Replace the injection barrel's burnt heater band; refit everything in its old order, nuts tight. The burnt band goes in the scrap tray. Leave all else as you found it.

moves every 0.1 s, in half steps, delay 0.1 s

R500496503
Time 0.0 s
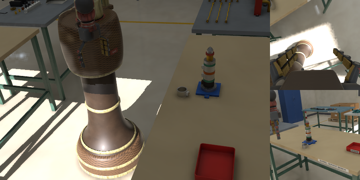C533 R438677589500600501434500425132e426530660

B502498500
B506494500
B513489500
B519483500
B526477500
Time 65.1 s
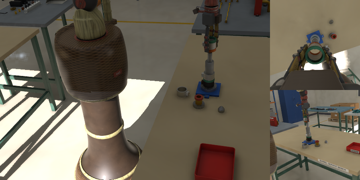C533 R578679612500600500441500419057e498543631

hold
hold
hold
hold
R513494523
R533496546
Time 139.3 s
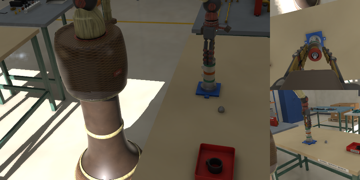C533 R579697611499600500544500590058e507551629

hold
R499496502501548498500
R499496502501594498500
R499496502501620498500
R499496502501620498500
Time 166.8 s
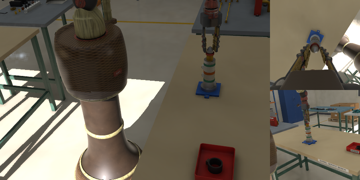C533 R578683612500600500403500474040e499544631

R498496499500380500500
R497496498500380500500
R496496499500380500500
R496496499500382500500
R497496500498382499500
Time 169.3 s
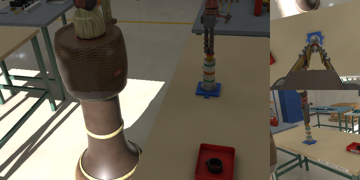C533 R578683612500600500544500590030e500545631

R497496500501594498500
R497496500501618498500
R496496499500618500500
R496496499500620500500
R494496501501620498500
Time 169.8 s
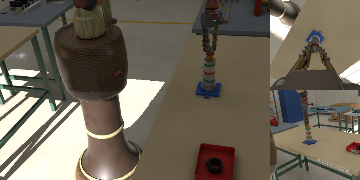C533 R578683612500600500596500529030e500545631

R494496501501620498500
R494496501500618500500
R494496501500618500500
R494496501500620500500
R494496501501620498500
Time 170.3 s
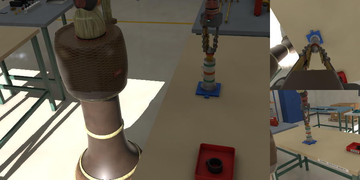C533 R579683612500600500573500432030e500545631

R494496501501620498500
R496496502500620500500
R496496502500620500500
R496496502500618500500
R496496502500618500500
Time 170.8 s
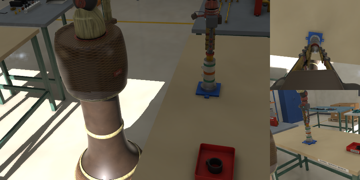C533 R578683611500600500477500403030e500545631

R496496502500620500500
R496496502501620498500
R496496502501620498500
R496496502501620498500
R496496502501620498500
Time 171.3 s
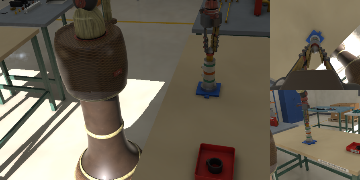C533 R578683611500600500404500471030e500545631

R496496502501618498500
R496496502501618498500
R496496502501620498500
R496496502501620498500
R496496502501620498500
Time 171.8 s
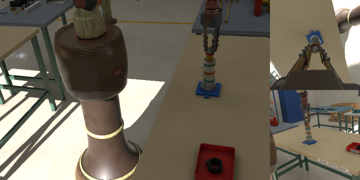C533 R578683612499600500426500568030e500545631

R497496500501620498500
R497496500500612500510
R497496500500574500500
R497496500500528500500
R497496500498468499500
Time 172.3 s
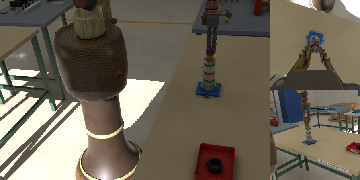C533 R578683612500600500502500600030e500545631

R497496500498422499500
R496496502500396500500
R496496499500392500500
R496496499500394500500
R496496499500394500500
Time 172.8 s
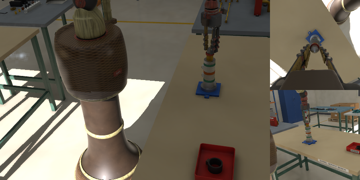C533 R578683612500600500436500577040e500545631

R497496500500394500500
R497496500500394500500
R496496499500394500500
R496496499500392500500
R496496499500392500500
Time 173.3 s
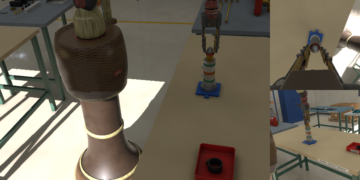C533 R578683612500600500400500494040e500545631

R497496500500394500500
R497498500500394500500
R497498500500394500480
R496496499498394499500
R496494499498400499500
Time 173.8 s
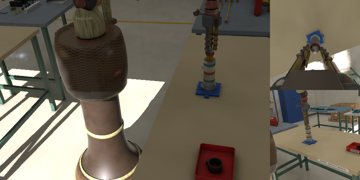C533 R578683612500600501445500416040e500545630

R497496500500432500500
R497498500500476500500
R497498500500538500500
R497498500500584500500
R497498500500610500500
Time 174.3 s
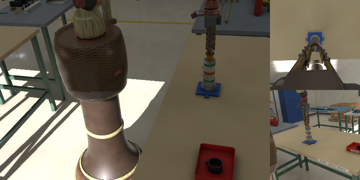C533 R578683612500600500464500407030e500545631

R497498500500614500500
R497498500500614500500
R497498500500614500500
R497498500500614500500
R497498500501606498500
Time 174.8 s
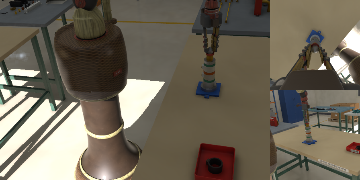C533 R578683612500600500402500479030e500545631

R497498500501570498500
hold
R496498499500508500500
Re512500497
hold
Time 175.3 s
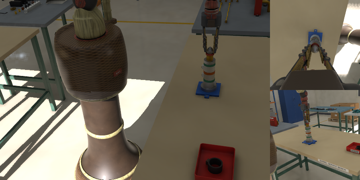C533 R578683612500600500402500518030e500545631

hold
hold
R496498499500540500500
R496498499500572500500
R496498502500560500500
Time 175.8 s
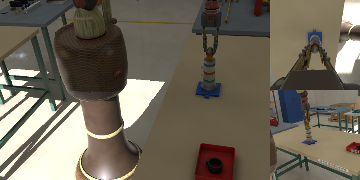C533 R578683612500600500406500535031e500545630

R497496500500526500500
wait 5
R496496499
hold
hold
R496496499500540500500
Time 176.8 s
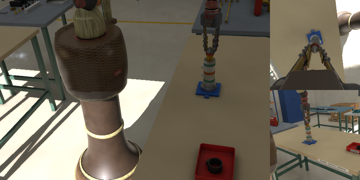C533 R578683612500600500414500551030e500545630

R496496499500574500500
R494496501500562500500
hold
R496496499498506499500
hold
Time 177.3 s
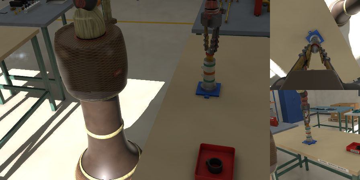C533 R578683612500600500436500577030e500544630

hold
hold
R496496499500502500522
hold
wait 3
R497496500
